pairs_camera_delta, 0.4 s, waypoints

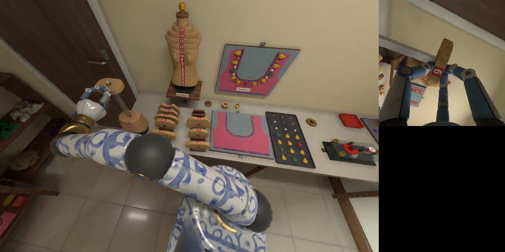R -353 -150 529, 10 -84 54, 12 -53 -84, 11, tips 0 -24 147, 8 5 145, -3 7 141. Base. Camera 744, 0 -54 -84

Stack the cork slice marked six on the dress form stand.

position x=+1 y=+1 z=+1 grip=+4 thumb thumb_x=+0 thumb_y=-3 thumb_z=+0 index index_x=+3 index_y=+1 index_z=+0 middle middle_x=-2 middle_y=+2 middle_z=+0 | base forward=+0 left=+0 turn_left=+0.0
